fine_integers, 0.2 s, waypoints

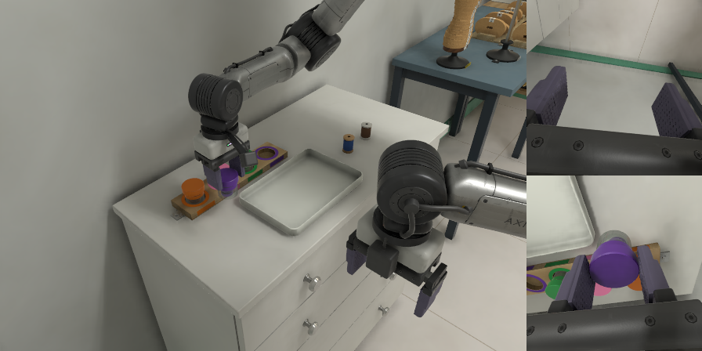R 408 -405 108, 0 0 -100, 100 -3 0, 48. L 449 -16 142, 0 0 -100, 0 100 0, 94. Base. Camera 823 136 618, -55 -57 -61, -69 72 -5
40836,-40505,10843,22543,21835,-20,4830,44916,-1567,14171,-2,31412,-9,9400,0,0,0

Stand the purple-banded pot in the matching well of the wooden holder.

36375,-42460,11603,22564,21856,-65,3844,44820,-1554,14142,-3,31417,1,9400,4,0,1
